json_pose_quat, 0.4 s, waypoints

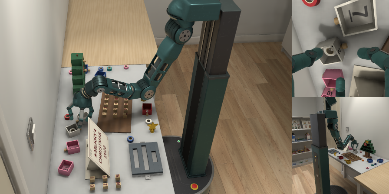R 576 122 71, 22 18 -96, -85 52 -9, 68, tips 0 -43 153, 37 21 153, -36 21 153. Base. Camera 509 1327 1228, -16 -75 -64, -98 18 4
{"arm": {"position": [0.576, 0.122, 0.071], "rotation": [0.141, -0.487, 0.862, 0.027], "gripper": 0.068, "thumb": [0.000, -0.043, 0.153], "index": [0.037, 0.021, 0.153], "middle": [-0.036, 0.021, 0.153]}, "base": [0.000, 0.000, 0.000]}

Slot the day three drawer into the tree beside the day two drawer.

{"arm": {"position": [0.576, 0.120, 0.034], "rotation": [0.168, -0.431, 0.887, -0.013], "gripper": 0.056, "thumb": [0.000, -0.035, 0.153], "index": [0.030, 0.018, 0.153], "middle": [-0.032, 0.018, 0.153]}}
